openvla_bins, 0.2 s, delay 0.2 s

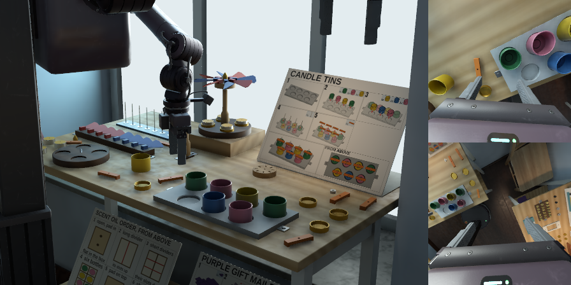R 234 -193 1142, 0 95 31, 48 27 -83, 110. L -97 33 1725, 0 95 31, 30 29 -91, 77. Base. Camera 665, 0 -95 -31

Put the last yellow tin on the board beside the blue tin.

128 128 128 128 128 128 255 128 128 128 128 128 128 178 124 165 128
